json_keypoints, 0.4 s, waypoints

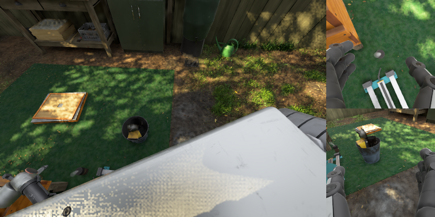R 192 -469 511, 75 63 -22, 64 -77 -3, 126, tips 0 -75 145, 23 74 147, 0 74 147, -23 74 147. L 401 692 531, 45 33 -83, 58 -81 0, 91, tips 0 55 145, 23 -54 147, 0 -54 147, -23 -54 147. Camera 113 -25 1323, 48 -19 -85, -37 -93 0
{"right": {"points": [102.9, -544.5, 537.4, 145.6, -413.0, 512.8, 239.0, -525.3, 508.5], "thumb": [0.0, -75.3, 145.1], "index": [23.0, 73.6, 146.7], "middle": [0.0, 73.6, 146.7], "ring": [-23.0, 73.6, 146.7]}, "left": {"points": [347.1, 653.3, 630.5, 433.9, 647.3, 530.9, 368.9, 737.6, 530.9], "thumb": [0.0, 54.9, 145.3], "index": [23.0, -54.1, 146.8], "middle": [0.0, -54.1, 146.8], "ring": [-23.0, -54.1, 146.8]}}

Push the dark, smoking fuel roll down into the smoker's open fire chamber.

{"right": {"points": [103.0, -544.4, 437.4, 145.9, -412.9, 412.8, 239.1, -525.2, 408.4]}, "left": {"points": [347.3, 653.4, 530.9, 434.3, 647.2, 431.3, 368.9, 737.9, 431.3], "thumb": [0.0, 55.1, 145.2], "index": [23.0, -54.6, 146.8], "middle": [0.0, -54.6, 146.8], "ring": [-23.0, -54.6, 146.8]}}
